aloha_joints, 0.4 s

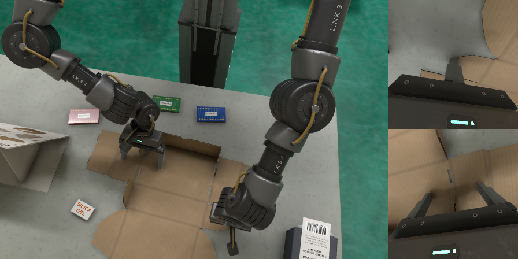R joints 48 16 -105 85 -40 -57 142, 429 -101 17, 38 -1 -92, -3 -100 0, 110. L joints 52 4 -76 25 -59 -30 98, 559 209 13, 1 13 -99, -3 -99 -13, 0. Torso joints 937. Base. Camera 721 104 943, -42 -7 -90, -22 98 3
[0.914, 0.076, -1.328, 0.429, -1.029, -0.530, 1.704, 0.00, 0.833, 0.287, -1.834, 1.486, -0.693, -0.989, 2.472, 1.00, 0.937, 0.000, 0.000, 0.000]

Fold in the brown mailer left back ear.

[0.925, 0.075, -1.320, 0.451, -1.055, -0.547, 1.728, 0.00, 0.834, 0.286, -1.871, 1.455, -0.620, -0.951, 2.433, 1.00, 0.936, 0.000, 0.000, 0.000]
